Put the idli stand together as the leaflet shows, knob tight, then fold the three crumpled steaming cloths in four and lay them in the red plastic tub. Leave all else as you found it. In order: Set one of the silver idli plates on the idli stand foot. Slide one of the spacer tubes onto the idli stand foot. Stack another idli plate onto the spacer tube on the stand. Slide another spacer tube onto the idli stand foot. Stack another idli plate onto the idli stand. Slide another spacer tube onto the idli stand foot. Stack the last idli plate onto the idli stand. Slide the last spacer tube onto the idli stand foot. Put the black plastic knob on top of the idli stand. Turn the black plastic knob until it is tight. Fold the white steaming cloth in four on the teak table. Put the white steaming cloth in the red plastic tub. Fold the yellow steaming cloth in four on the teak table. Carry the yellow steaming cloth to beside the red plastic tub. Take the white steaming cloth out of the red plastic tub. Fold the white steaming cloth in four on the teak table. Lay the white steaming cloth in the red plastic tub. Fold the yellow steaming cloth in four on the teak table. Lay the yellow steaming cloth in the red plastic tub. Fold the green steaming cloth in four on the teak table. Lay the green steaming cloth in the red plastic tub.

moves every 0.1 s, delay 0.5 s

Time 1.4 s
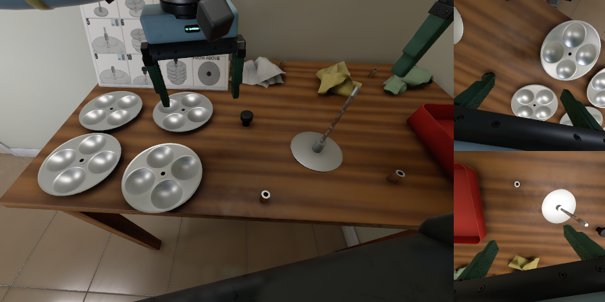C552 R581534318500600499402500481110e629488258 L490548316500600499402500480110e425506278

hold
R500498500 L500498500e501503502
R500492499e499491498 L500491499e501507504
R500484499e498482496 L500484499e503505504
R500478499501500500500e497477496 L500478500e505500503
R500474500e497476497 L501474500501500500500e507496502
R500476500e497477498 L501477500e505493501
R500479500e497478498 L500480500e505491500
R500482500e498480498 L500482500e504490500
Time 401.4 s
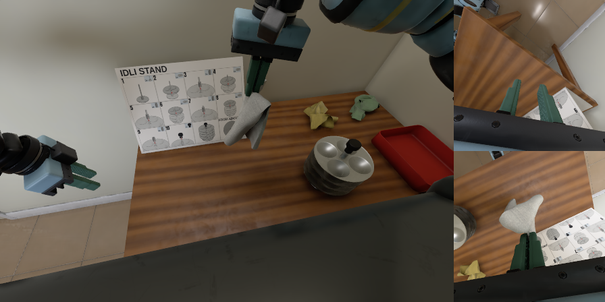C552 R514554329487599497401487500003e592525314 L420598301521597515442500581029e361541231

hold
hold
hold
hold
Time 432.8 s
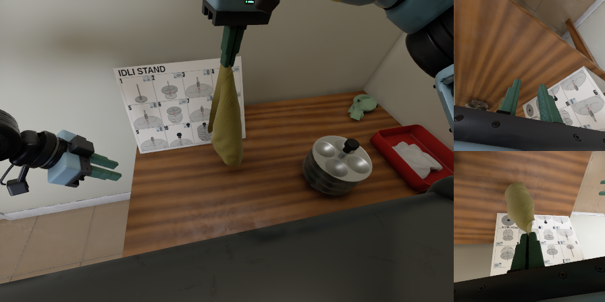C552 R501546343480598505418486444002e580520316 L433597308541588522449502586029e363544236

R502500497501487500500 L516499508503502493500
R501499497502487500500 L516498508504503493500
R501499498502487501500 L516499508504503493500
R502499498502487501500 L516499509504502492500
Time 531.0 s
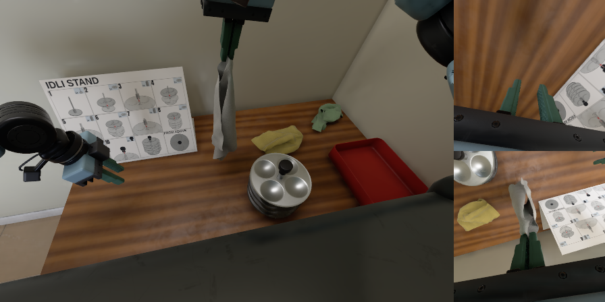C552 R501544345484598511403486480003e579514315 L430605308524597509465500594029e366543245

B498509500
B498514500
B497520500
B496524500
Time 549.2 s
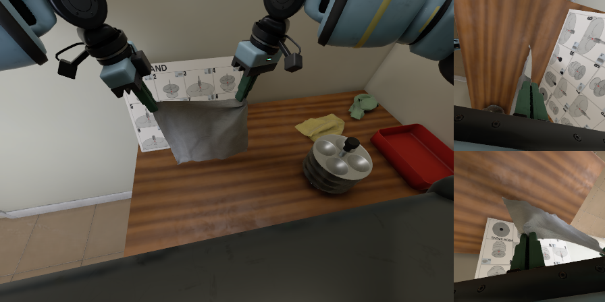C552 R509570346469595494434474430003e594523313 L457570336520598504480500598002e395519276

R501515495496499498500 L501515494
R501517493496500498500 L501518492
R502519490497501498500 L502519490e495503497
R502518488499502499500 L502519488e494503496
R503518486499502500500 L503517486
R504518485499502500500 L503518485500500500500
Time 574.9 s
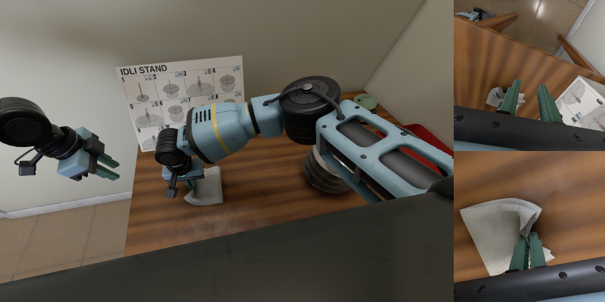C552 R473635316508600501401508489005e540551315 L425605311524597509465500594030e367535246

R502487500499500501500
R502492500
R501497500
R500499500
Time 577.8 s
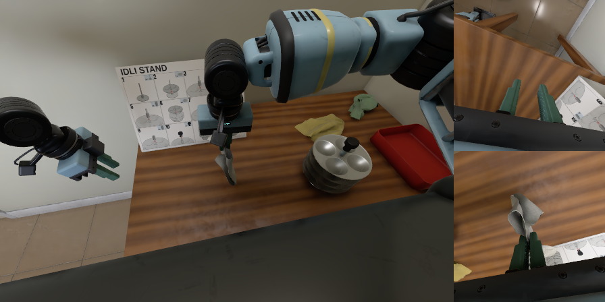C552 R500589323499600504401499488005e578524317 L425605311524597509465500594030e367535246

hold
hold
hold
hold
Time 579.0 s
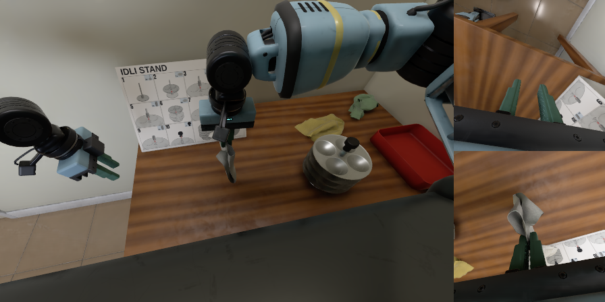C552 R501588323499600505401499488005e579523317 L425605311524597509465500594030e367535246

hold
hold
hold
hold
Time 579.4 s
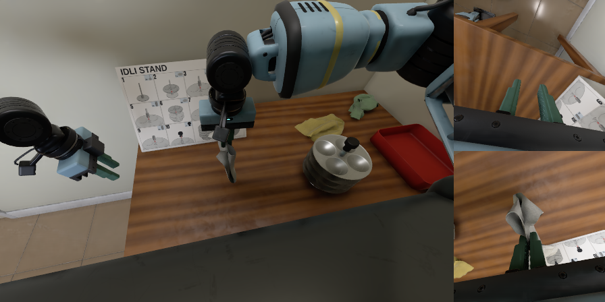C552 R501588323499600505401499488005e579523317 L425605311524597509465500594030e367535246

hold
hold
hold
hold
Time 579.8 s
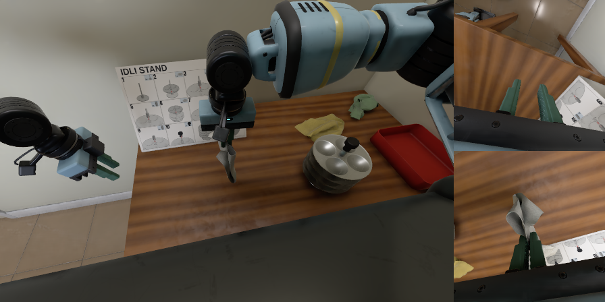C552 R501588323499600505401499488005e579523317 L425605311524597509465500594030e367535246

hold
hold
hold
R503494502501501500500
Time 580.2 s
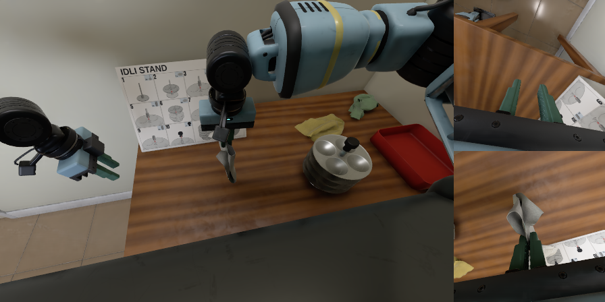C552 R501588323499600505401499488005e579523317 L425605311524597509465500594030e367535246

R506487503
R508480504501501501500
R510477505502501501500
R511474506502501500500
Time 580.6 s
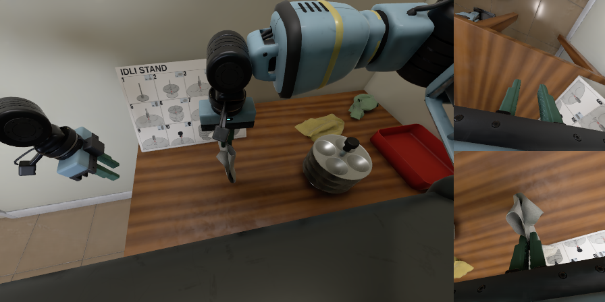C552 R501588323499600505401499488005e579523317 L425605311524597509465500594030e367535246

R511472506502502500500e510484493
R510472506502502500500e510485493
R510472506502502501500e510487493
R510472506502502501500e509489494
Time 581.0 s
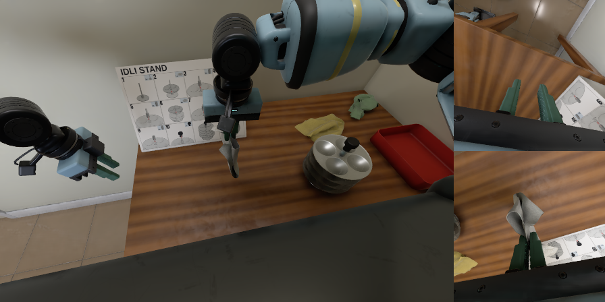C552 R504580325498600508401499490005e583519315 L425605311524597509465500594030e367535246

R509472506502502500500e508488493
R508475505501503500500e505489494
R506477505e504491495
R505483504501502500500e502492496
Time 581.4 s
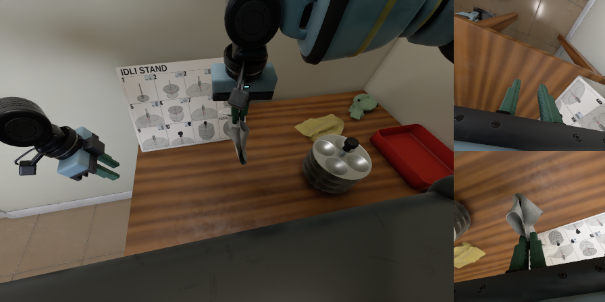C552 R509568328498599511400498493005e587513313 L425605312524597509465500594030e367535247

R503487503
R502494501
hold
hold
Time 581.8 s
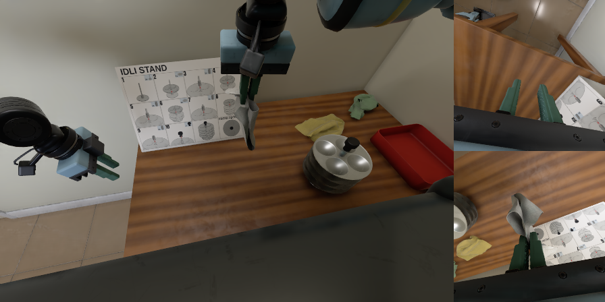C552 R512556330497599513400498496005e590508310 L425605311524597509465500594030e367535246

hold
hold
B500499500
B501495500
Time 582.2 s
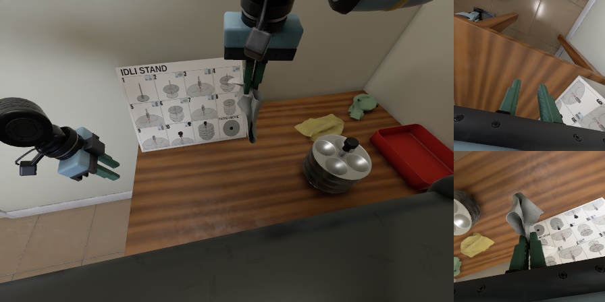C552 R513553331497599514400498497005e591507309 L425605312524597509465500594030e367535247

B502490500
B502484500
R502500501500500501500 B503479501
B504475501
B505472501
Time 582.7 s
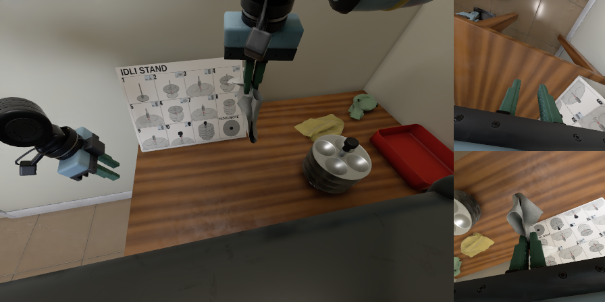C552 R513553331498599514400498497005e591507309 L426605312524597509465500594030e367535247

B505469500
B506466500
B506465501
B506465501
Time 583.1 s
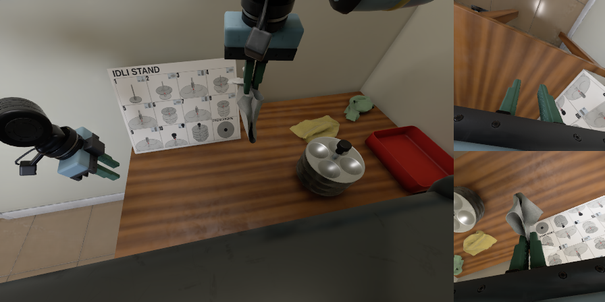C552 R513553331497599514400497497005e591507309 L425605312524597509465500594030e367535247

B505464501
B505465501
B505467501
B505470500
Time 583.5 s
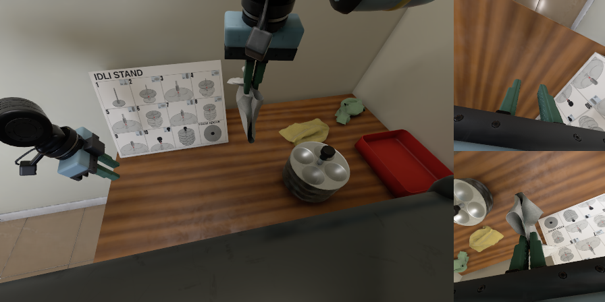C552 R513553331497599514400497497005e591507309 L425605312524597509465500594030e367535246

B505473500
B504476501
B503480501
B502486500
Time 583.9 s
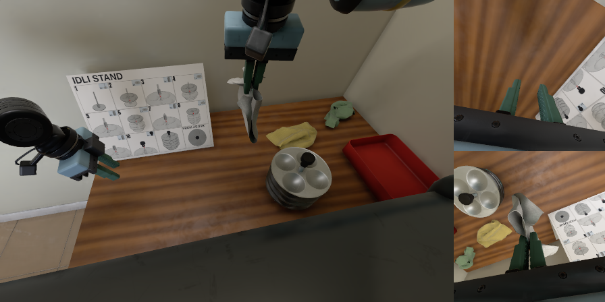C552 R513553331497599514400497497005e591507309 L425605312524597509465500594030e366535247

B502491500
B501496500
hold
hold
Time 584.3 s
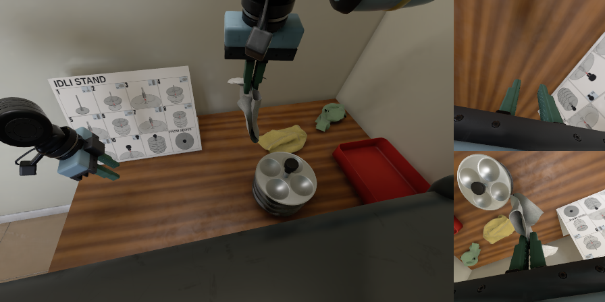C552 R513553331497599514400497497005e591507309 L425605312524597509465500594030e366535246

hold
hold
hold
hold
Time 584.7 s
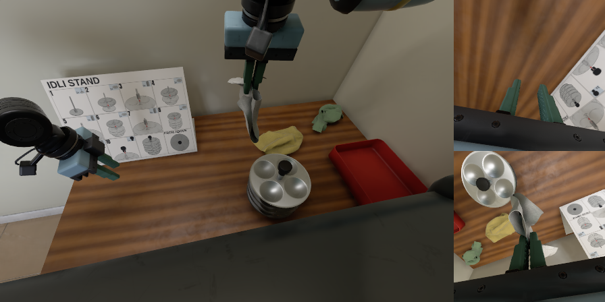C552 R513553331497599514400497497005e591507309 L425605312524597509465500594030e367535246

hold
hold
hold
hold
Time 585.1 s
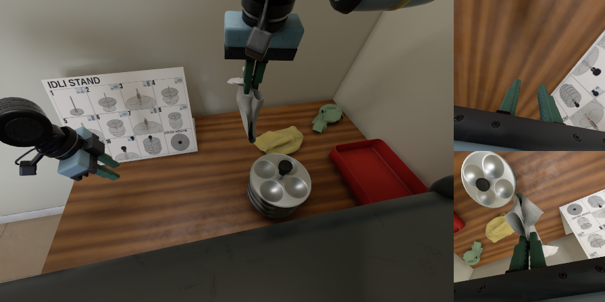C552 R513553331497599514400497497005e591507309 L425605312524597509465500594030e367535246

hold
hold
hold
hold
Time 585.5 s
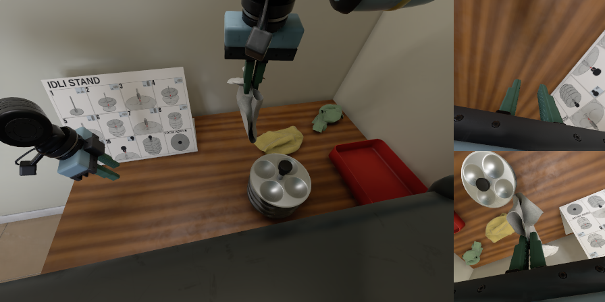C552 R513553331497599514400497497005e591507309 L425605312524597509465500594030e367535246

hold
hold
hold
hold
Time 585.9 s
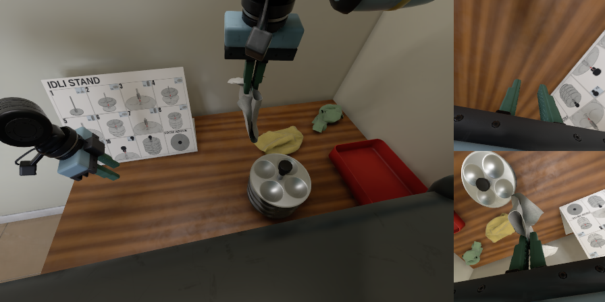C552 R513553331497599514400497497005e591507309 L425605312524597509465500594030e367535247

hold
hold
hold
hold
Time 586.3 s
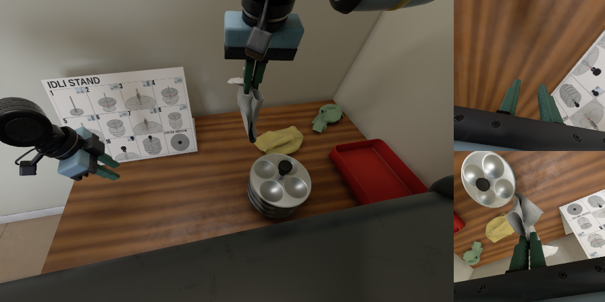C552 R513553331497599514400497497005e591507309 L425605312524597509465500594030e367535247

hold
hold
hold
R502500500
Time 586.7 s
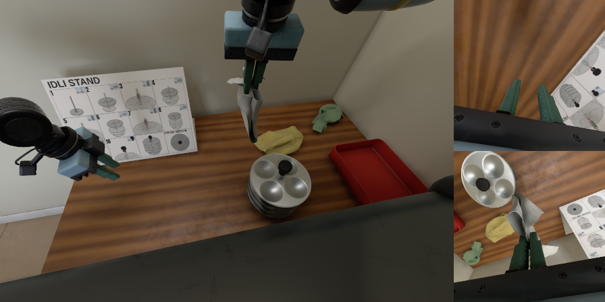C552 R513553331497599514400497497005e591507309 L425605312524597509465500594030e367535247

R509500501500503500500
R519500503499507501500
R528500504499510501500
R535500505499512501500
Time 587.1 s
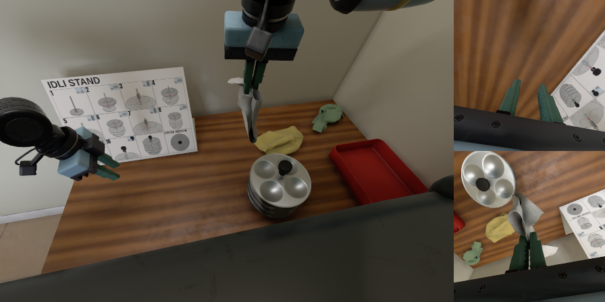C552 R513553331497599514400497497005e591507309 L425605312524597509465500594030e367535247

R537500504499513501500
R538501503498514501500e531504484
R539500503498514502500
R539500502499514502500
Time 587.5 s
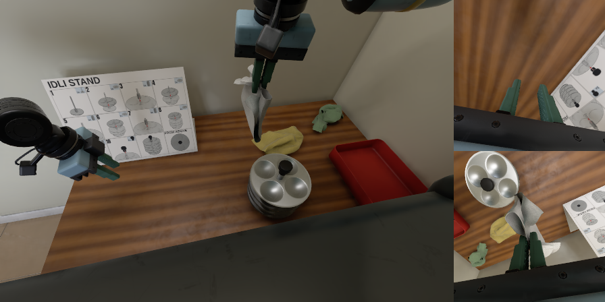C552 R521553332497599513400496507005e598509307 L425605312524597509465500594030e367535246

R539501501499514501500
R538500501499514501500
R537500500498514501500
R537501498498513500500
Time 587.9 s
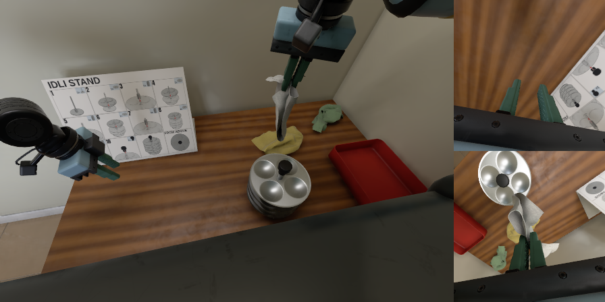C552 R538553334497599512404494527005e611512301 L425606312524597510465499594030e367535247

R538503497498513500500
R538505496498513500500
R538508495498513500500
R538511495498512500500
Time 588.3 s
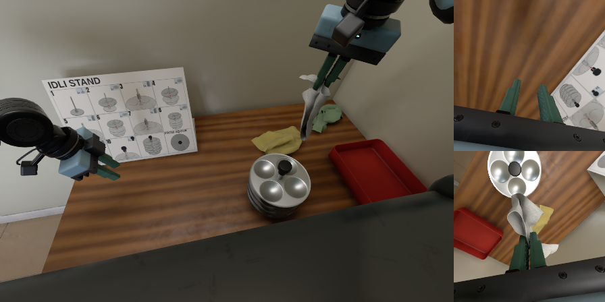C552 R555554335498599510412493547005e623517293 L425606312524597509465500594030e367535247

R538513494498512500500
R538514492498513500500
R538516491497513500500
R537517491497512500500
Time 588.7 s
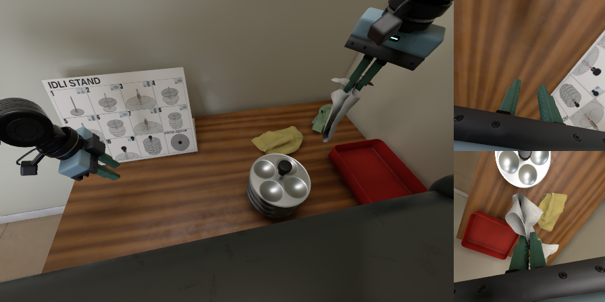C552 R571556333499600508423494564005e632522284 L425606312524597509465500594030e367535247

R536518490498513500500
R535519489498513500500
R533519489498513500500
R531518489498512500500
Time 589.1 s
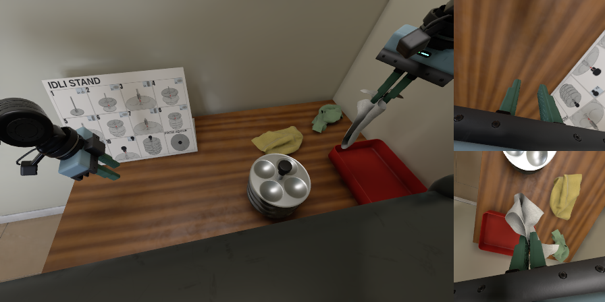C552 R588562330500600505437496578005e640530273 L425606312524597509465500594030e367535247

R531519487499510500500e507515474
R532520486499509500500e506517473
R533521485500508500500e505518472 Le500502500
R532521484500507500500e504516470
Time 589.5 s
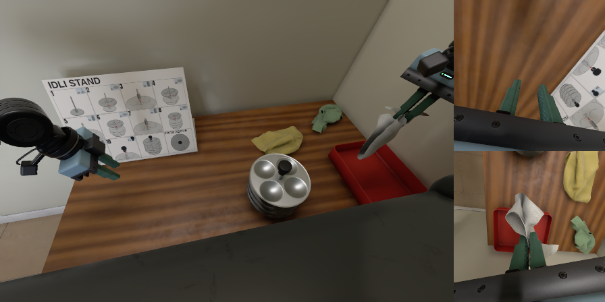C552 R604570325500600501453499589005e645536262 L425606312524597509465500594030e367535247

R530524483500507500500e502515471
R528528483499507499500
R521528486500507499500
R514529489500507500500
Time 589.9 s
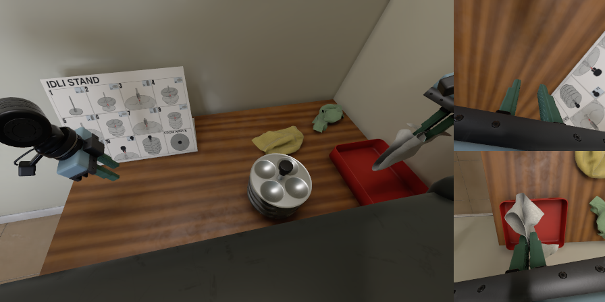C552 R618578319500600500467500594005e648543250 L425605311524597509465500594030e367535246

R508529493500504500500
R503527495e499505492
R500523497e499506495
R499517498e500502496
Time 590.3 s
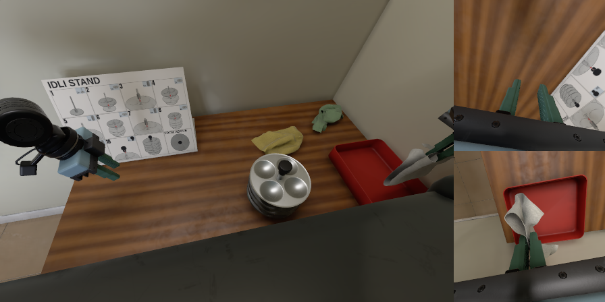C552 R630590312500600500477500597005e649549238 L425606312524597509465500594030e367536247

R500509499
hold
hold
hold
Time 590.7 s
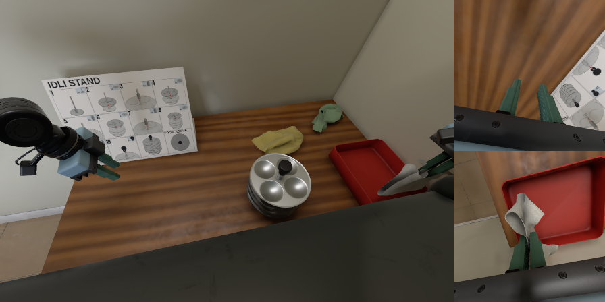C552 R632602310500600500481500598005e648551234 L425606312524597509465500594030e367536247

hold
hold
hold
hold
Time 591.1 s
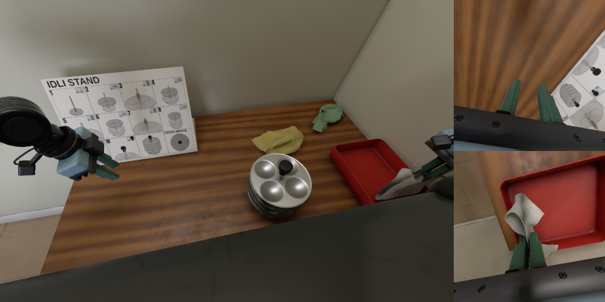C552 R632604309500600500481500598005e648550233 L425605311524597509465500594030e367535246

hold
hold
hold
R500505501
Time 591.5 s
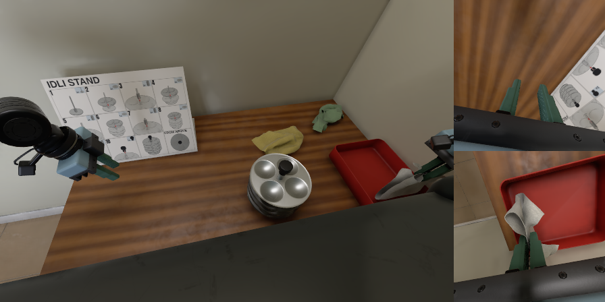C552 R632604309500600500481500598005e648550233 L425605311524597509465500594030e367535246

R500511501499500500500
R500514503498500499500
R499515505498500499500
R499514507498501500500
R499513508497501499500
R498512511496500499500
R497511514495500499500
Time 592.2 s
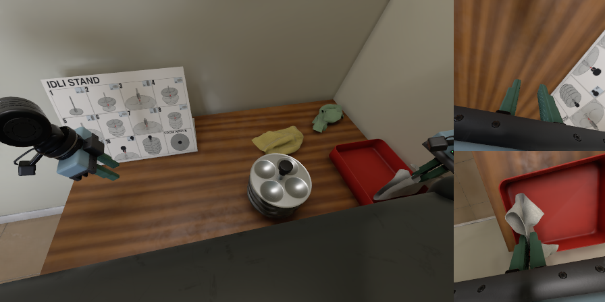C552 R632607310500600499481501598005e649549235 L425605311524597509465500594030e367535246

R498510516495500499500
R498510515496500499500
R498509514496500499500
R497510514496500499500
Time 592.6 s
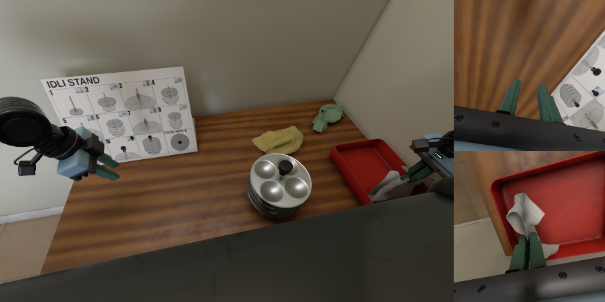C552 R632613313501600494481506598005e649547243 L425605311524597509465500594030e367535246

R497511514496500499500
R498512513496500499500
R499512512496500499500
R498513511496500499500
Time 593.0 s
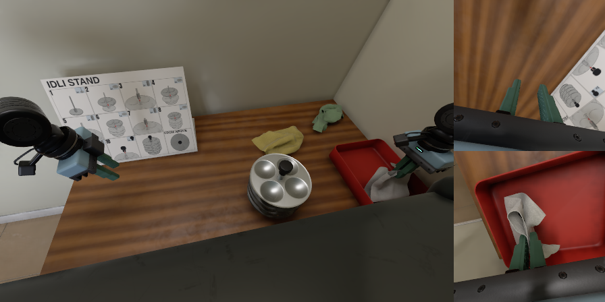C552 R630618319503599487481513597005e647543255 L425605311524597509465500594030e367535246

R498514510496500500500
R499514510497500500500
R499514508498500499500
R499512506498500499500
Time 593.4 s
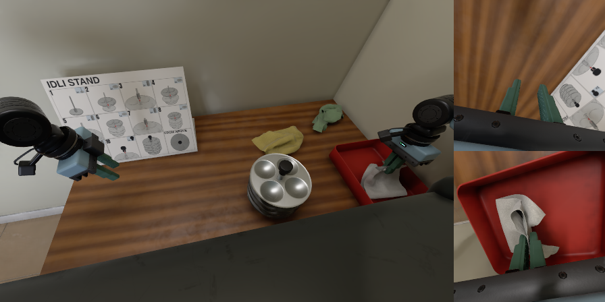C552 R629623325504598480482520596005e643541267 L425605311524597509465500594030e367535246

R499509505
R499507503
R500504501
hold
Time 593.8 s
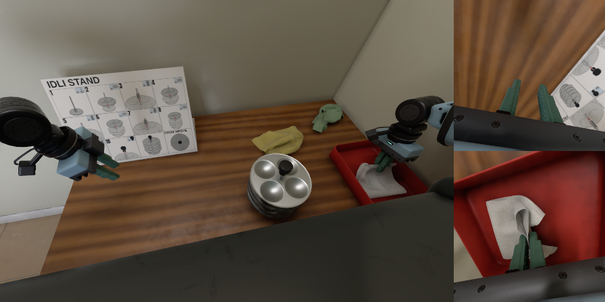C552 R629629330505597475482526595005e639541277 L425605311524597509465500594030e367535246

hold
hold
hold
R500500500499500500500
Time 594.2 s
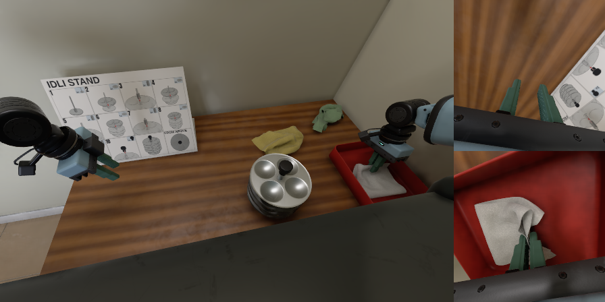C552 R628633331505596473482527595005e637542280 L425605311524597509465500594030e367535246

hold
R500500502500499500509
R499500504501499500500
R499500505502499501507
R499500505504500501500
R499501505505500501504
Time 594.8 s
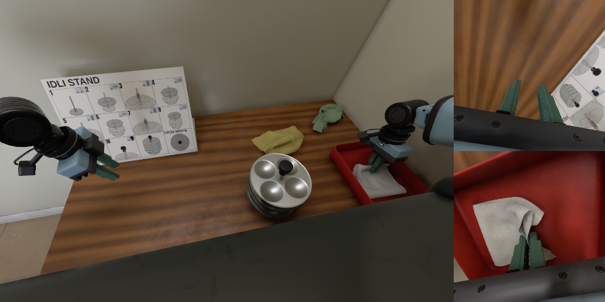C552 R628633332505596473482528594005e637542280 L425605311524597509465500594030e367535246

R499501506505500501500
R499501506506500501500
R498500507506500501500
R498500508505500501500
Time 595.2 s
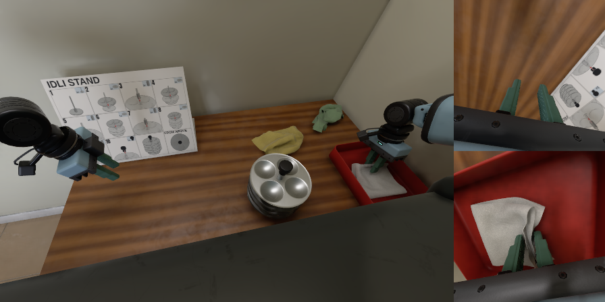C552 R628633333505597475481525595018e637542280 L425605311524597509465500594030e367535246

R499500509505500501500
R499500510505500501500
R498500511505500501500
R498499511505500501500
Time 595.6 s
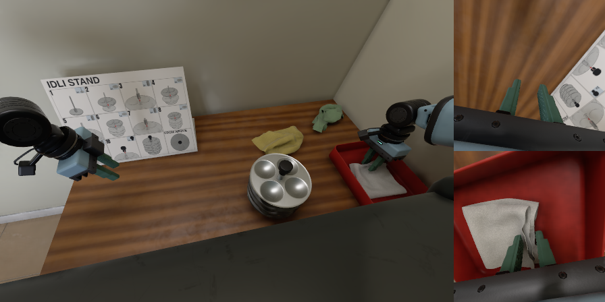C552 R627634336503599483480517597022e638542278 L425605311524597509465500594030e367535246

R498497508505500501500
R499493504504500500500
R499488502503500500500
R499485502502500501500
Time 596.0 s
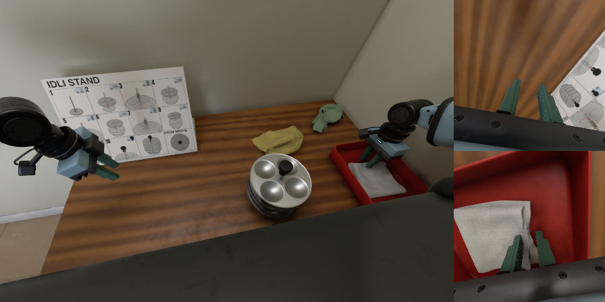C552 R626634340502600491480509598022e638542278 L425605311524597509465500594030e367535246

R500485501
R500487500501500500500
R500487499
R500486499
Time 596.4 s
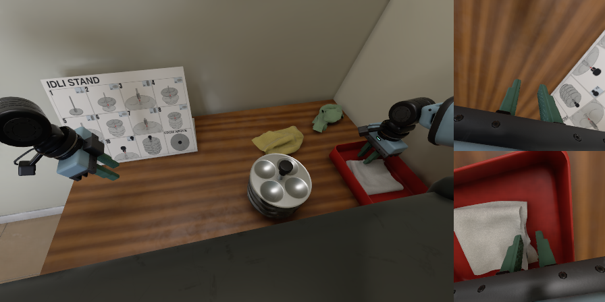C552 R626632343501600497480503598022e639541276 L425605311524597509465500594030e367535246

R500487499
R500487500500500500503
R500487500
R500487500
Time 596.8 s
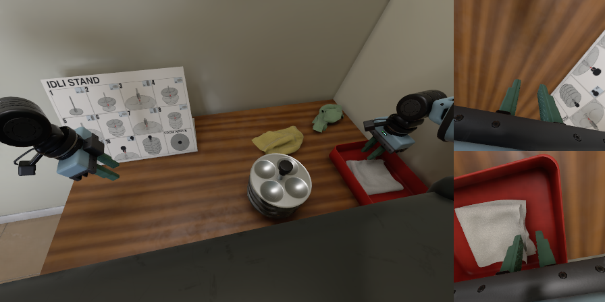C552 R626625343500600500480500598022e641540273 L425605311524597509465500594030e367535246

R500487500
R500487501
R500487502
R499487502499500500503
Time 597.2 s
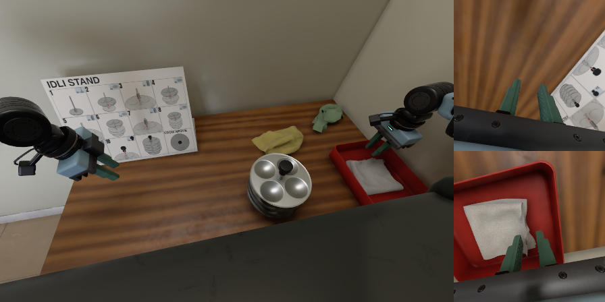C552 R626619343500600500480500598025e642540271 L425605311524597509465500594030e367535246

R499487503
R499487503500500500504
R500487503
R500490502
